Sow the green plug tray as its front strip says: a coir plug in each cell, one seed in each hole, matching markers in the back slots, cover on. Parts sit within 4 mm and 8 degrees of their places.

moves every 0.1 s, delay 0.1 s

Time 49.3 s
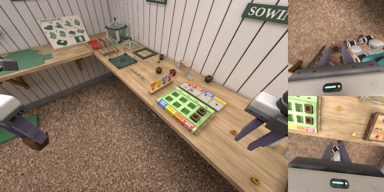C546 R581599290500600500563500423027e636539240 L416590290500600501598500482043e362535239 E500546

B523500523
B532501534
B541502544
R499501502 L499500501 B549503553
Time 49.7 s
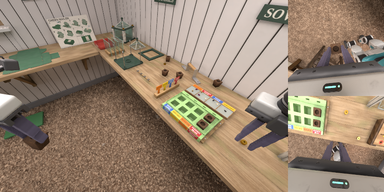C546 R581600290500600500563500423027e635539244 L416590289500600500598500482043e361535239 E500546

B556503560
B561503565
L500501500 B564504569
B566505572
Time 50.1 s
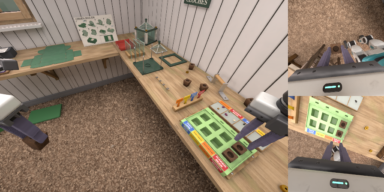C546 R580600290500600500563500423027e635539247 L415590289500600500598500482043e361535238 E500546

R499499500500499500500 B566505572
L499500500 B565504570
B562504566
B557503561
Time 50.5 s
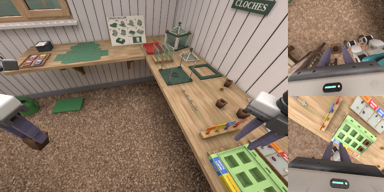C546 R581600290500600500564500423027e636539239 L416590289500600500598500482043e362535238 E500546

B550503554
B543502546
B534501537
B524501527
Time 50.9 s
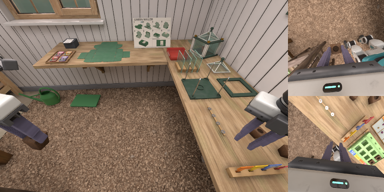C546 R581599290500600500564500423027e635539242 L416590289500600500598500482043e362535238 E500546

R501500498 L501499499 B514501516
L501499499 B507500506
R501500498500501500500 B511499500
L501500500 B525500499
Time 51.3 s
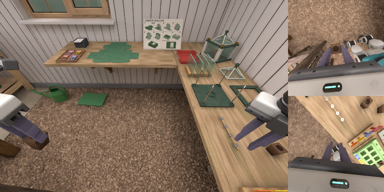C546 R581600290500600500564500423027e636539239 L416590289500600500598500482043e362534238 E500546

B541500499
R499501504 B552500499
B556500500
B555500500
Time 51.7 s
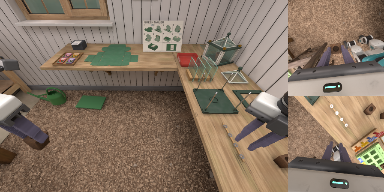C546 R581600289500600500563500423027e636539239 L416590289500600500598500482043e362534238 E500546

B548500500
B536500499
B521500500
hold
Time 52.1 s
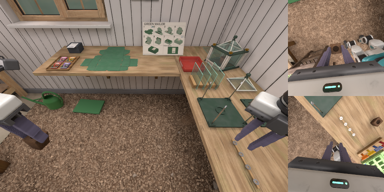C546 R581600289500600499563499422027e636539239 L416590289500600500598500482043e362534238 E500546

hold
hold
hold
hold
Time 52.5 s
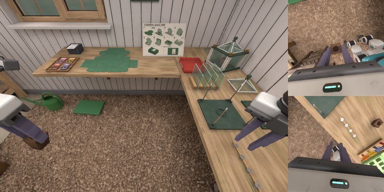C546 R581600290500600500563500423027e636539239 L416590289500600500598500482043e362534239 E500546

hold
hold
R511502501500500499503
R524504502501500499508
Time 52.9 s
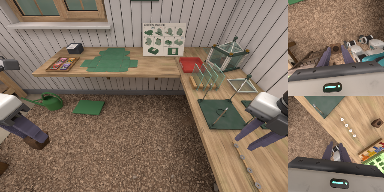C546 R581600290500600500563500423027e636539238 L416590289500600500598500482043e362534239 E500546

R541506504502500498500
R555508506503500497513
R562510506503500496500
R564510506503500496506
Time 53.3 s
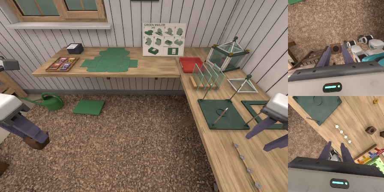C546 R601603292503600503563500422040e636544224 L416590289500600500598500482043e362534238 E500546

R565509506504500495500e497508474
R565509506504500495506e497508480
R564509507504500495500e497507487
R564509507503500495506
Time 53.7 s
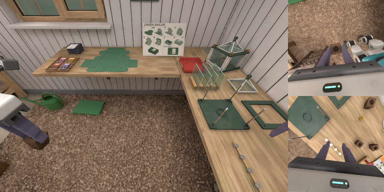C546 R629607294509599507563500422052e635547215 L416590289500600500598500482043e362534239 E500546

R564510507503500496500
R564510507504500496506
R564509508504500495500
R564509507504500495506e502499510
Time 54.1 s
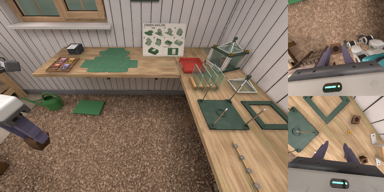C546 R657612297514598512563500422064e635546215 L416591289500600500598500482043e362535238 E500546

R564510508504500495500e502500514
R561512507503500495500
R547522507503500496500
R531533505502500497500
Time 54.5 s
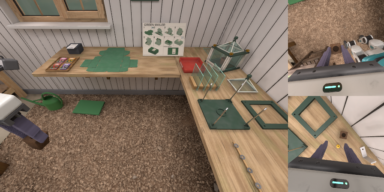C546 R683617299519597516563500422070e636545223 L416590289500600500598500482043e362534238 E500546

R516530503
R505520503
R500510502
hold
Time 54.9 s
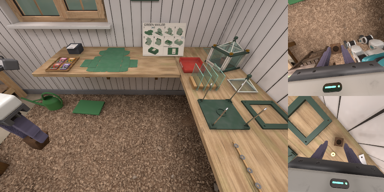C546 R689627300521596517563500422070e636544227 L416590289500600500598500482043e362534238 E500546

hold
hold
hold
R504503500
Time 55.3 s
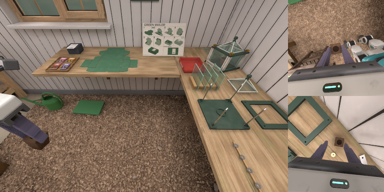C546 R689628300521596517563500422070e637544227 L416590289500600500598500482043e362534239 E500546

R508507499500501500494
R510513497500502500500
R510517497500502500500
R508515498
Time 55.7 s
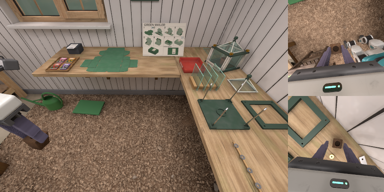C546 R693633299521596517561500421064e636544231 L416590289500600500598500482043e362534239 E500546

R503511499500501499500
hold
hold
hold
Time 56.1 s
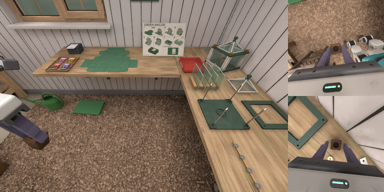C546 R694636299522596516560500420064e636544232 L416590289500600500598500482043e362534239 E500546

R500500501501500500475
hold
hold
hold
hold
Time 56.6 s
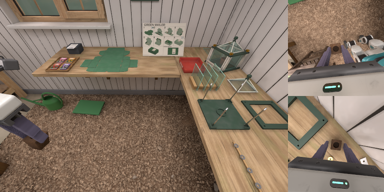C546 R694636299522596517560500420064e636544232 L416590289500600500598500482043e362534239 E500546

hold
hold
hold
R500495499499500500495
R500487500
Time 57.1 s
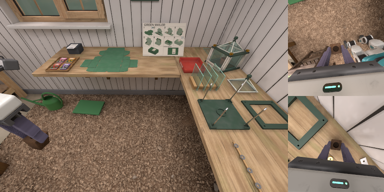C546 R694636299522596517560500420043e636544231 L416590289500600500598500482043e362534239 E500546

R500469501
R499452500
R492444499500498501500
R482446498499497502500
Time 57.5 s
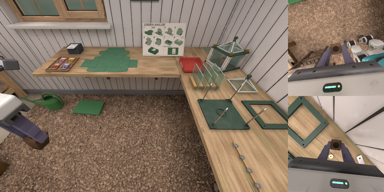C546 R693620299522596517561500421043e636544225 L416590289500600500598500482043e362534239 E500546

R466459497498494502500e498507483
R451474497497492503500
R442484497497491503500
R439490496497490504500
